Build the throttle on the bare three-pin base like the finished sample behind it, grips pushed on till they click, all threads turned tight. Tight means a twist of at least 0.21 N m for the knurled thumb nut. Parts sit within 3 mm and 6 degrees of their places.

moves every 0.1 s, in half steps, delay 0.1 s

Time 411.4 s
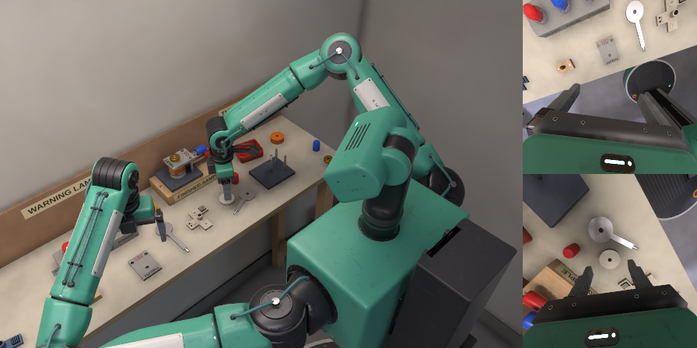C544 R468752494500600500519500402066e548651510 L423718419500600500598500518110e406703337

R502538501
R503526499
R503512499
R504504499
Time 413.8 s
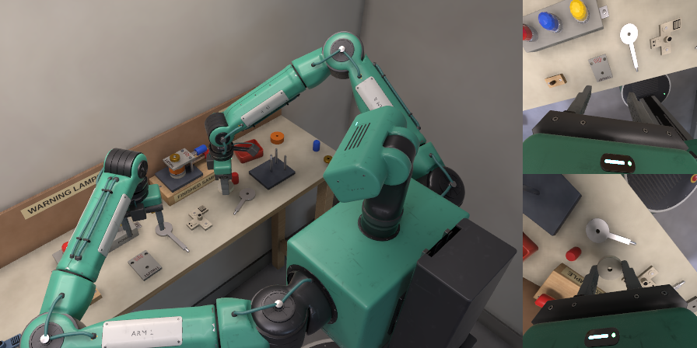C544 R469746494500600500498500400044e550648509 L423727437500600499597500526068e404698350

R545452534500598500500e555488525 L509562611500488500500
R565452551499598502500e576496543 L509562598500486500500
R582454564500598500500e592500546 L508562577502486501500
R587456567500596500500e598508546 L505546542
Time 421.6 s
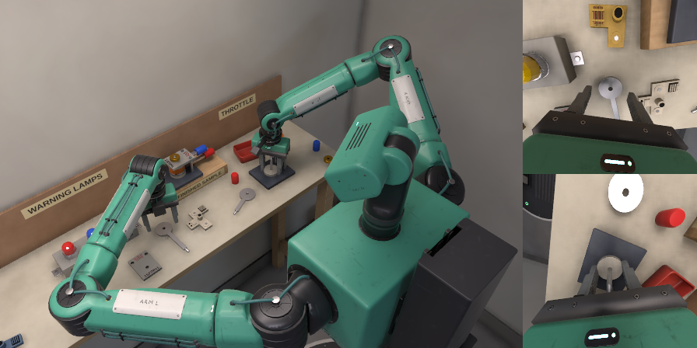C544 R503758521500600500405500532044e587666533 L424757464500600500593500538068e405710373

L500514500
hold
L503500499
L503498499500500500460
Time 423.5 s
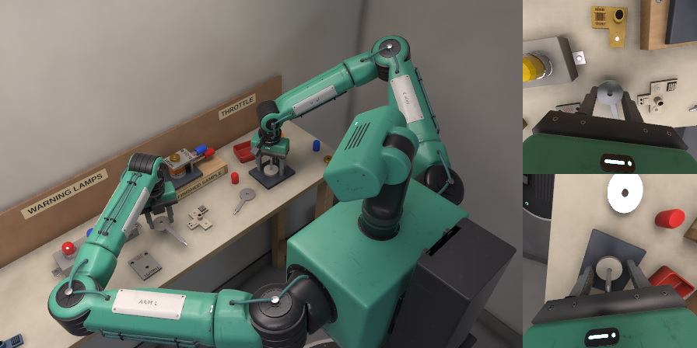C544 R502758521500600500405500532064e587666533 L424753464500600500592500540045e405708374

R502458501 L586456559500444500500e519476587
R502438501 L599462569500456500500e526476598
R503420499500504500500 L603464571501460498500e534482604
R507412504502508501500e505478491 L605466571501458498500e543482603
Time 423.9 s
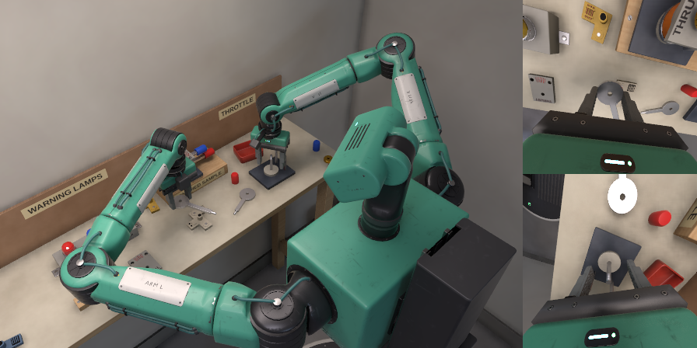C544 R503749521500600500405500532064e589663532 L440743476499600500571500571045e409703390

R526428541500520500500e539478492 L603468571501454498500e550480601
R553454581500532500503e559490495 L603468571500450500500e557480600
R565466602499530502500e567504502 L605466571500448500500e563478595
R568472605500524500500e564528511 L605468571501448498500e570478593
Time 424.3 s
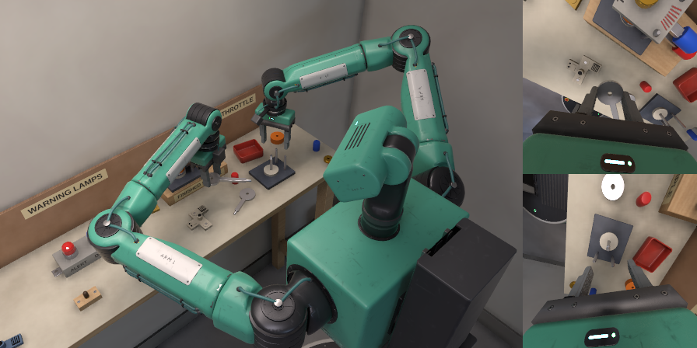C544 R508735530500600500411500546067e599657530 L462736492500600500543500590045e419698412

R567474607500520500500e559540514 L603470571501452498500e576478589
R566478605500520500500 L601472570501454498500e582478583
R566480605503522499500 L601480570500450500500
R563484601503524499500 L600494567502446501500
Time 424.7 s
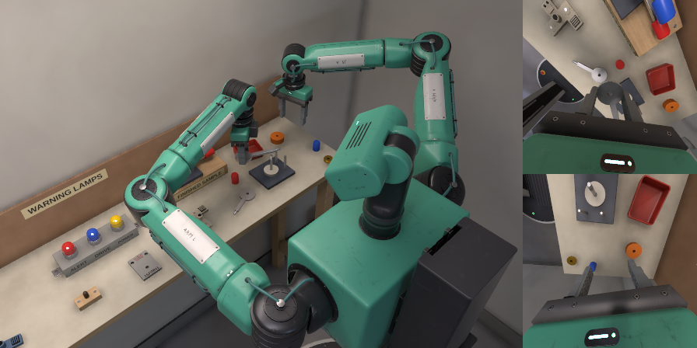C544 R523730554500600499420500560067e613663531 L485730508500600499507501600045e436693431

R556498591502526501500e518532508 L579520552502456501500
R546512575502526501500e515540511 L552542534503470499500
R526518542501518498500 L522542516501484498500
R508516513 L505528504501494498500
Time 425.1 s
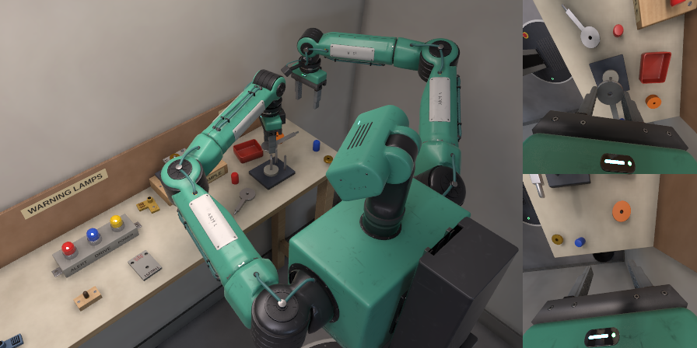C544 R536729574499600500433500574067e619669532 L502733521499600500475500597045e452694444

R499508497 L499512496
hold
R501498496
L501498498
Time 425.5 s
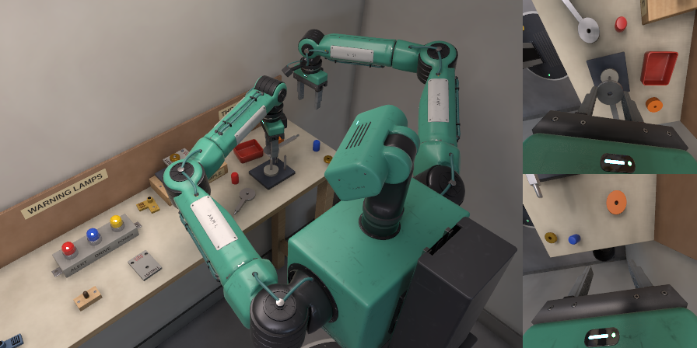C544 R536732577500600500435500576067e619671533 L503737521500600500473500596045e452696444

hold
hold
R497496495 L497498495
R496496494 L497498495
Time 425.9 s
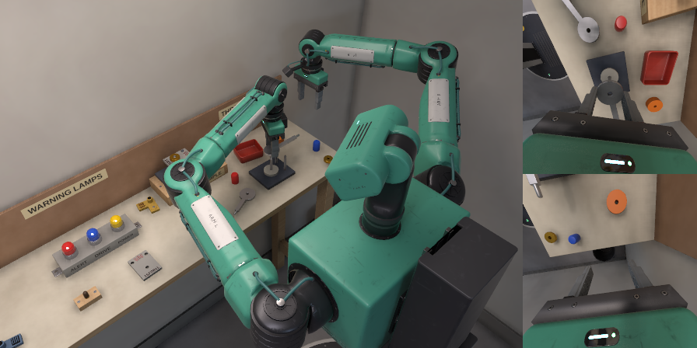C544 R537732577500600500435500576067e619671533 L503737521500600500473500596045e452696444

R497496495
hold
hold
L497500495497500497500
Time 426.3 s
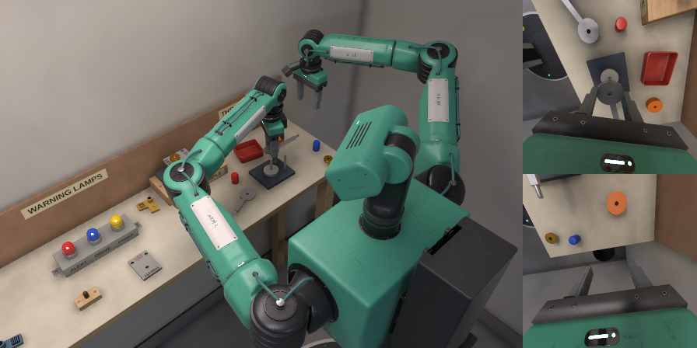C544 R536732576500600500435500576067e618671533 L503737521500600500473500596045e452696444

L497504495492500493500
L497506495
L499506496
L501502496500500500500
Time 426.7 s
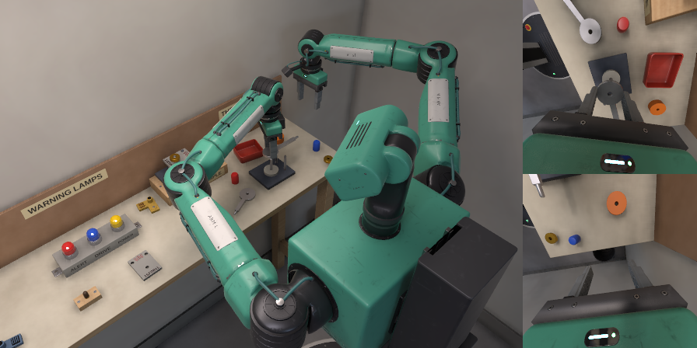C544 R536732576500600500435500576067e618671533 L502739521503600496473505596045e452697444

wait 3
L499498497
L499500497
L499504497
L499508496
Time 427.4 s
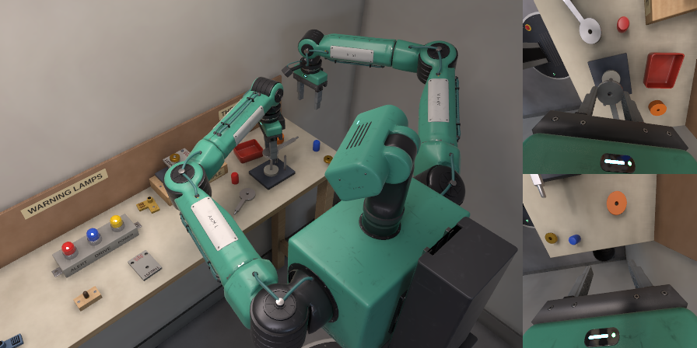C544 R536732576500600500435500576067e619671533 L502739521503600496473505596045e452698444

L501508496
L501508498
L501514498
L499518497
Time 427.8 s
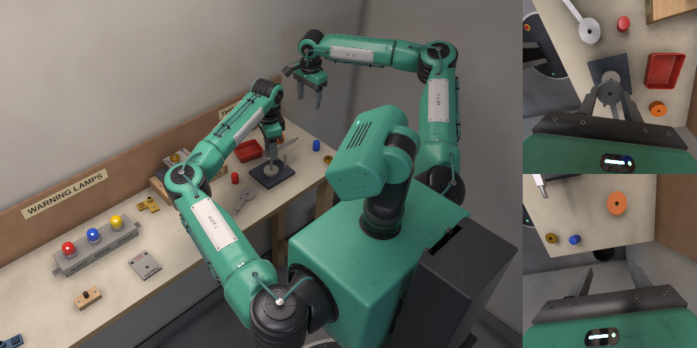C544 R536732576500600500435500576067e618671533 L502740521503600496473505596045e452698444

L499498497
hold
hold
L501498496
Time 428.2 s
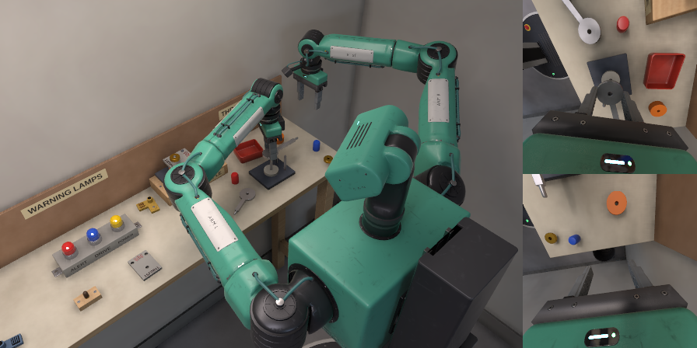C544 R536732576500600500435500576067e618671533 L502740521503600496473505596045e452699444

hold
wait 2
L499500497
L499502496
L499504496
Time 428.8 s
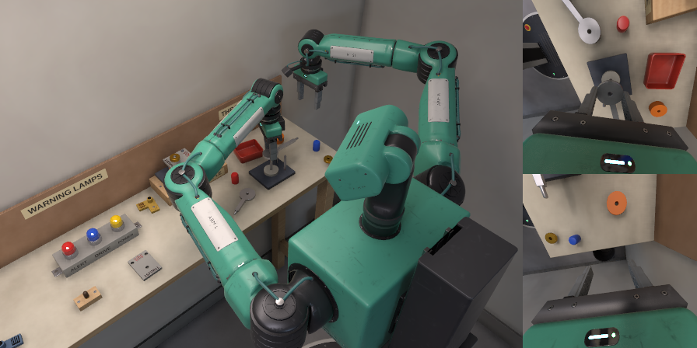C544 R536732576500600500435500576067e618671533 L502740521503600496473505596045e452699444

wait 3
L501504498
L501504496
L500504494
hold
L497504497
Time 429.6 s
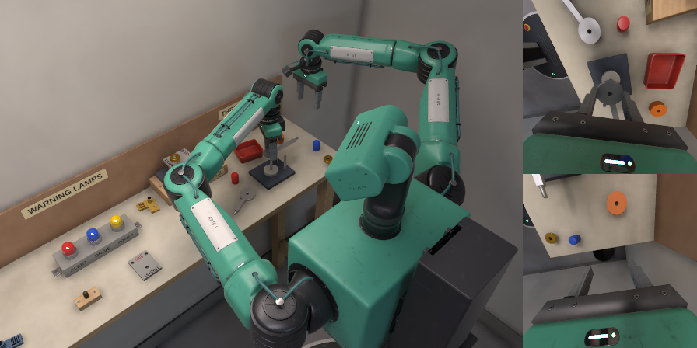C544 R536732576500600500435500576067e618671533 L502740521503600496473504596045e452699444

hold
hold
L498506499
L499506502
L499504502
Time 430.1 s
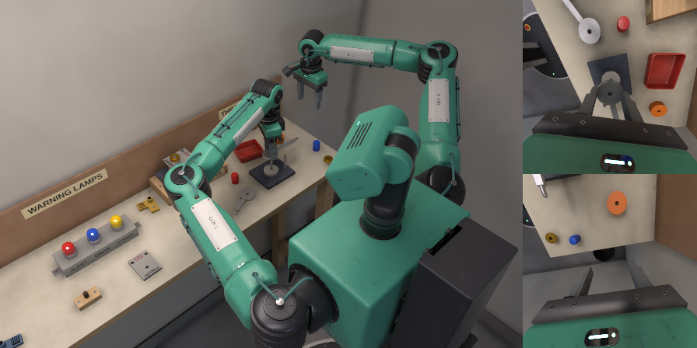C544 R536732576500600500435500576067e618671533 L502740521504600496473505596045e452699444

L500504500
L503504499
L505504497
L504504495
